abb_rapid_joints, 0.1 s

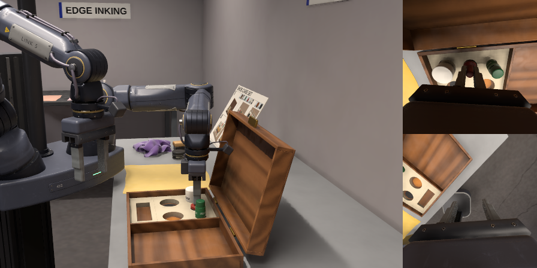R joints -4 26 3 92 -23 66 11, 485 -216 1073, 0 0 -100, 9 -100 0, 59. L joints 31 77 69 90 92 -86 -88, 518 130 902, 0 0 -100, 58 -81 0, 16. Torso joints 583. Base. Camera 1170 -789 1366, -55 80 -24, 82 57 1
T_ROB_R: MoveAbsJ [-3.6,26.2,2.9,91.6,-23.3,66.5,11.0], vmax, fine, tool0;
T_ROB_R: g_MoveTo 59.3;
T_ROB_L: MoveAbsJ [31.2,76.6,68.8,89.9,92.4,-85.8,-88.5], vmax, fine, tool0;
T_ROB_L: g_MoveTo 16.3;
Set_torso [582.9];
Set_base [0.0,0.0,0.0];

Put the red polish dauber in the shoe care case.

T_ROB_R: MoveAbsJ [-3.5,26.6,2.8,91.8,-23.4,65.8,11.1], vmax, fine, tool0;
T_ROB_L: MoveAbsJ [31.8,78.1,68.7,89.8,90.8,-85.7,-88.5], vmax, fine, tool0;
T_ROB_L: g_MoveTo 0.4;
Set_torso [587.3];
